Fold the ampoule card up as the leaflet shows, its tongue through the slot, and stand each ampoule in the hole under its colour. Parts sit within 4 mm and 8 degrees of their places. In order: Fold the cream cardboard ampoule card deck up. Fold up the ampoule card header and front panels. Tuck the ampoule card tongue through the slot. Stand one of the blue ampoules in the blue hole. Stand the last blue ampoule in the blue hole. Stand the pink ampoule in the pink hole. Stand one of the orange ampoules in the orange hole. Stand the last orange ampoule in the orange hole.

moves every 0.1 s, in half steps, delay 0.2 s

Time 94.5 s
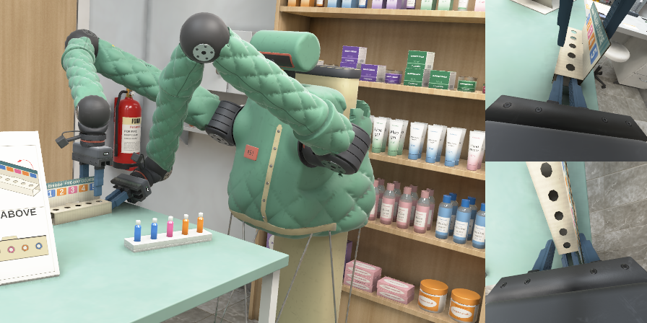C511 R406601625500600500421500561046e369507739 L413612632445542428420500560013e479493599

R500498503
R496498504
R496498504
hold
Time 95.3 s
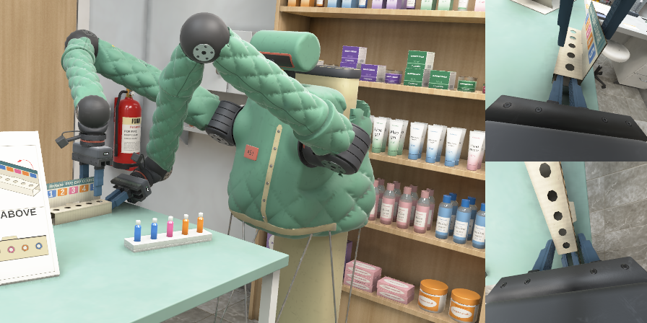C511 R406601625500600500421500561046e369507739 L413612632445542428420500560013e479493599

R503468500 L504504499
R503446500 L507498501
R503426500e510476510 L513492510
R506416497500496500497e513472507 L520484523
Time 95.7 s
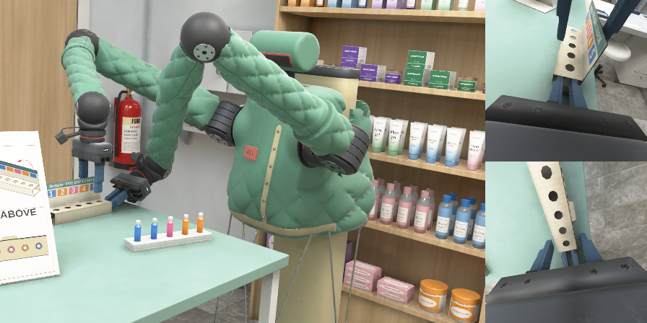C511 R406597625500600500421501561051e369506740 L413612632446544428420500560013e480493598

R517422483500480500500 L530472535
R530440465501462501500 L535466541500500500522
R547468439501444501496 L530468535
R562484415500434500491e509506398 L524468530500500500540
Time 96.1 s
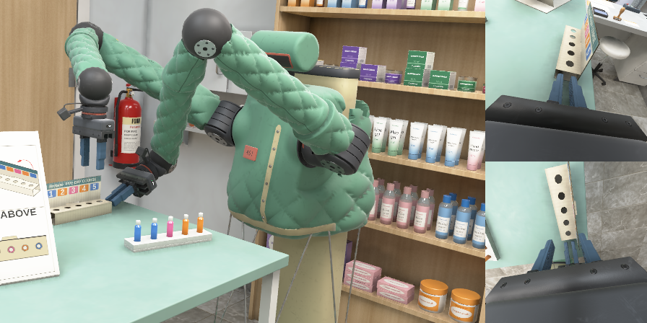C511 R407582623500600499415501553048e372500742 L417609637446545429420500560013e481490599

R574496401500430500500e513512380 L527462533500500500524
R576500395499430501496e517518376 L533456538500500500525
R581506394499430501500e520526370 L537450545
R583512391500428500496e525532367 L535450544500500500503
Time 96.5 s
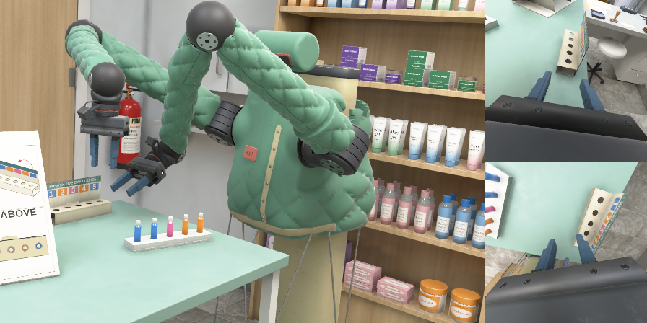C511 R420579606500600500400500510035e375499724 L422602644446545429420500560066e482486602

R582520390499428499500e530540368 L530458538
R576530395499430499497 L523470525
R571542404497430500500 L513484516
R562554415499432501500
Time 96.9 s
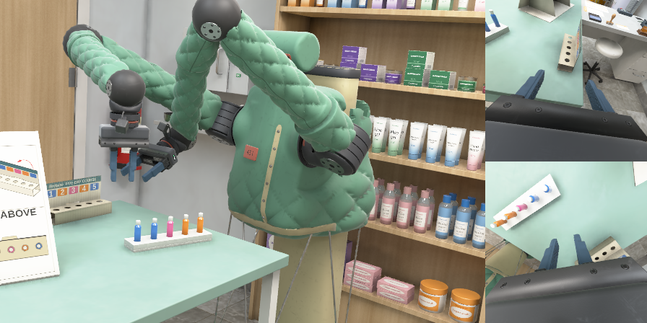C511 R436582583500600500409500459028e381503697 L429592652446545429421501561080e485480606

R545560438499446501500 L501498501
R528556463500462500500e513548448
R514534486499480499500
R506510497
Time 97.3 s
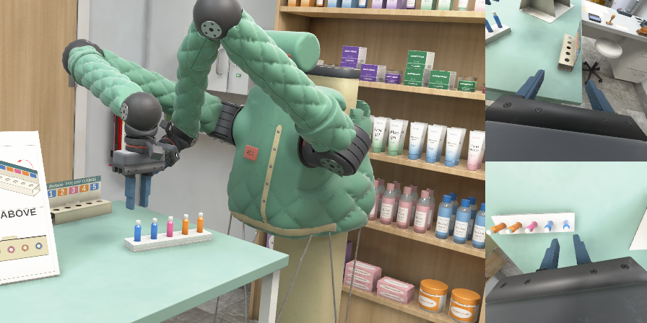C511 R447593567500600500435500424028e387514676 L430591653446546429420501561080e485478607

hold
R501498499499500501500
hold
hold
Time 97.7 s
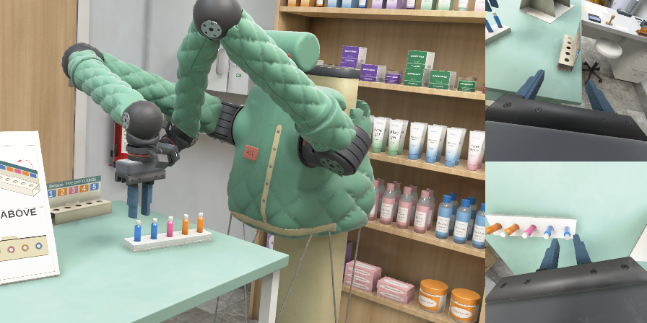C511 R448596566501600500439500421028e387516674 L430591654446545429420501561080e485478607

hold
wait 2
R503516500
R501534499
R501540499
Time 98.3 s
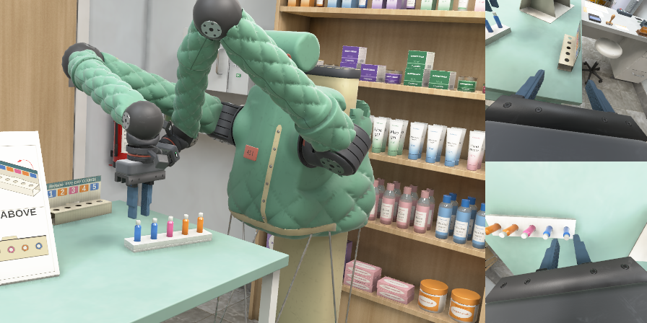C511 R448596566500600499439500421028e388516674 L430591653446545429420501560080e485478607

R503530500
R503520500
R503510500
hold
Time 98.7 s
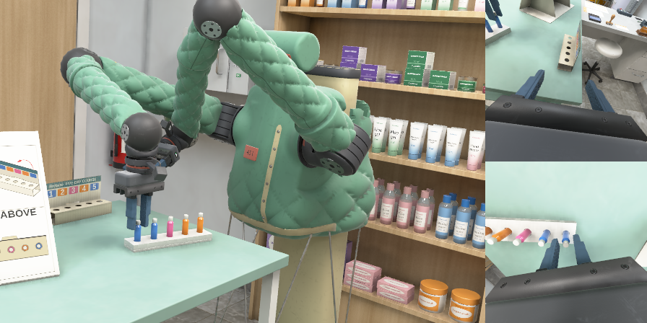C511 R448604566500600500439500421028e387520672 L430591653446546429420501561080e485478607

hold
R503498500500500500482
hold
hold
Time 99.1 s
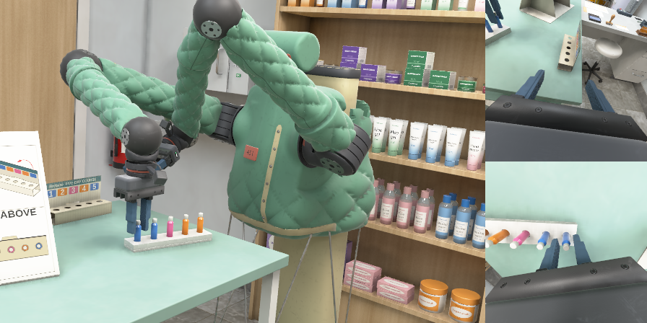C511 R448605566500600499439500421028e387521672 L430591653446545429420501561080e485478607

hold
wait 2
R503476500
R501452501
R494432506
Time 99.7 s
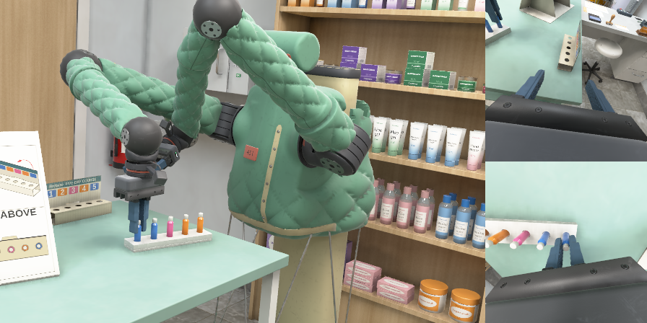C511 R448605566500600499439500421014e387521672 L430591653446546429420501561080e485478607

R480428514e496472524
R452442534
R424460551
R401478565
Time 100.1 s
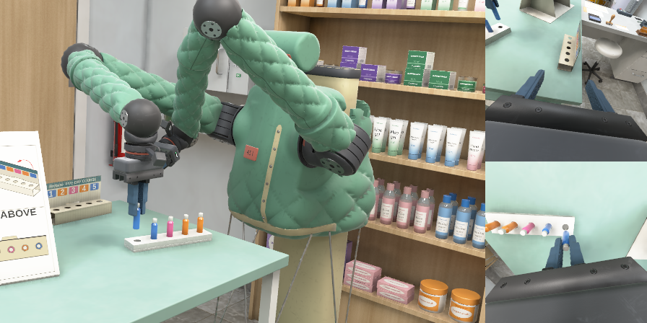C511 R446594567500600499439500421014e386515676 L430591653446545429420501561080e485478607

R395488571
R394496569e453516589
R395500571e458516591
R395502571e462518589
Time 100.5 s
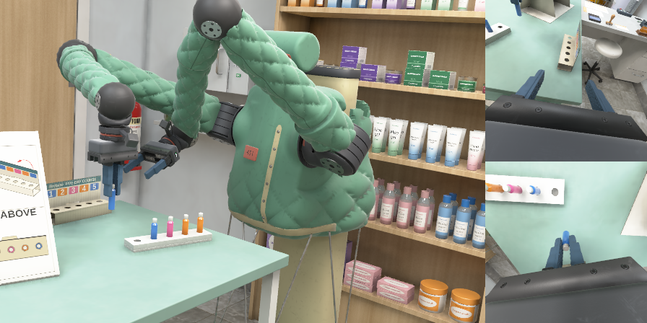C511 R427588579501600499439499421014e377515694 L429591653446545429420501561080e485478607

R397508569
R401520565
R411530558
R436536541
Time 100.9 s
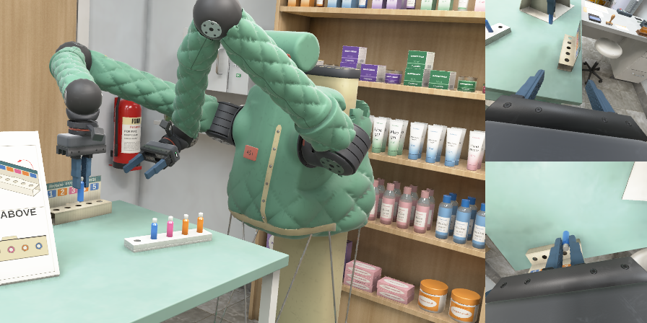C511 R405589594500600499439499421014e369517714 L430591653446545429420501561080e485478607

R469534523e489526517
R492522508e496514499
hold
hold
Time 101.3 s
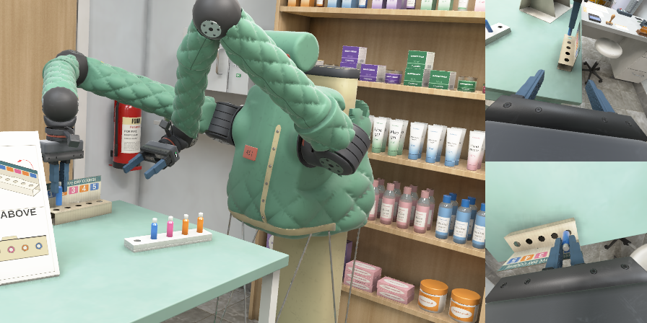C511 R391597603501600499439500421014e364523725 L429591653446546429420501560080e486478607

hold
hold
hold
hold
